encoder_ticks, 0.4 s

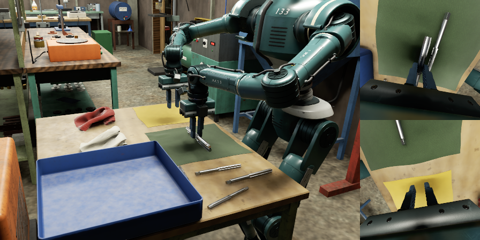R joints 66 51 -84 114 72 -85 -28, 396 -203 85, -1 -1 -100, 100 1 -1, 24. L joints 66 22 -87 98 67 -87 -13, 409 40 59, 1 0 -100, -100 -1 -1, 15. Torso joints 435. Base. Camera 873 958 518, -37 -85 -37, -92 40 2
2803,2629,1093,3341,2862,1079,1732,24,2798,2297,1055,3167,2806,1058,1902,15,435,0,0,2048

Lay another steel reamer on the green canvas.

2805,2678,1102,3343,2876,1086,1685,24,2781,2197,1043,3083,2784,1068,1912,0,435,0,0,2048
